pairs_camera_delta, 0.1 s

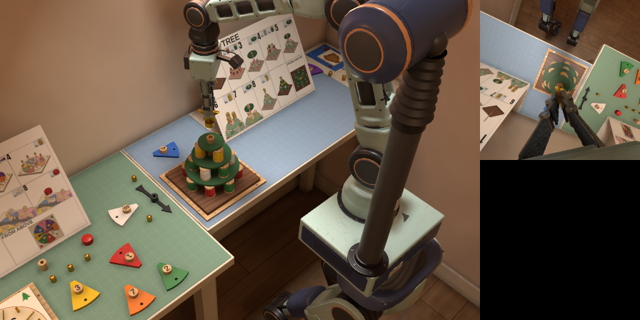R -81 -132 1355, 1 72 70, -15 69 -71, 7. Base. Camera 1125, 0 -71 -70

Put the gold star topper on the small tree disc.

position x=+2 y=+16 z=+16 rotation rx=+0.1 ry=+0.0 rz=+0.0 grip=-7
